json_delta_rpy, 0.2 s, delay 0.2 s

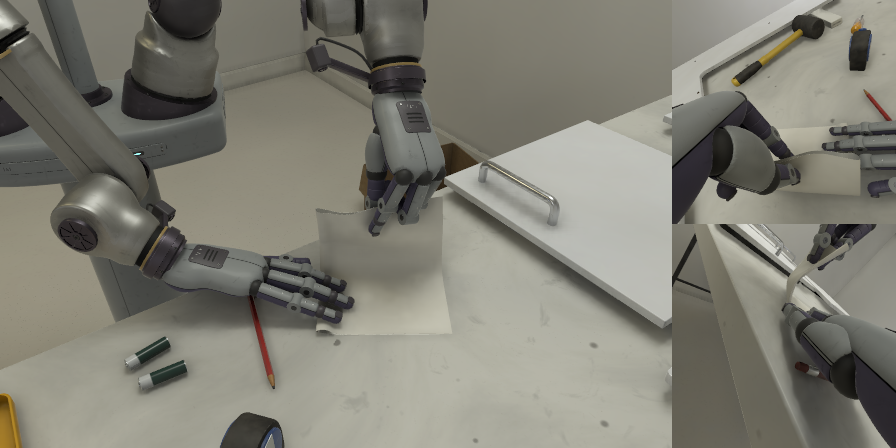R 485 276 691, 12 29 -95, 29 91 31, 33, tips 61 115 82, 33 158 105, 6 170 110, -22 162 105. L 479 424 825, -2 -24 -97, -97 -25 8, 0, tips 17 -42 138, 23 -55 138, 6 -35 93, -11 -28 70. Camera 1000 293 1222, -79 12 -60, 18 98 -4

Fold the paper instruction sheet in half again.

{"right": {"position": {"x": 3.5, "y": 0.3, "z": -0.8}, "grip": 0.17}, "left": {"position": {"x": 23.3, "y": -2.3, "z": -7.6}, "rotation": {"roll": 1.7, "pitch": 5.2, "yaw": 1.4}, "middle": {"middle_x": 0.0, "middle_y": 0.6, "middle_z": -1.2}}}
